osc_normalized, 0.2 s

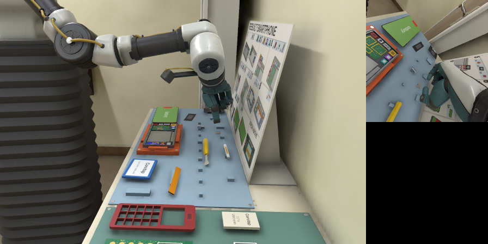R 556 -350 859, 26 -5 -97, 18 98 0, 10, tips 18 29 106, 18 65 108, 6 43 74, -10 40 66, -21 39 60. Base. Camera 361 -1104 1132, 12 93 -34, 99 -13 0

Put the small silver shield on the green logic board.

[0.005, 0.007, -0.087, 0.000, 0.000, 0.000, 0.79, 0.000, 0.000, 0.000, 0.000, 0.000, 0.000, 0.000, 0.000, 0.000, 0.000, 0.000, 0.000, 0.000, 0.000, 0.000, 0.000, 0.000, 0.000]
